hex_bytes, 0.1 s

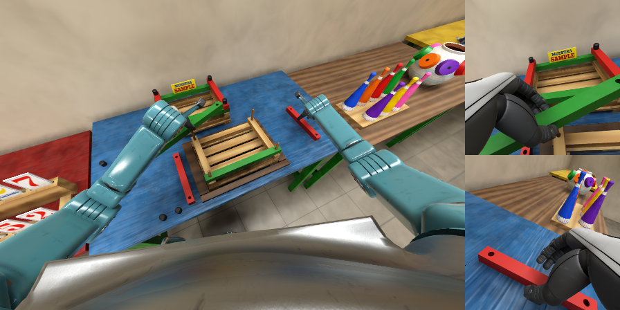R 352 548 564, -18 91 37, 89 0 45, 41, tips 15 19 124, 21 75 125, 4 75 125. L -156 418 389, 29 90 32, 73 1 -69, 21, tips 15 -28 124, 21 -64 125, 4 -64 125. Base. Camera 609, 0 85 53, 100 0 0

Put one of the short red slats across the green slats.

80080080080080080094280080080080080080080080080090F82087C7B87F38C3EE4800800800800800800800800800800800800
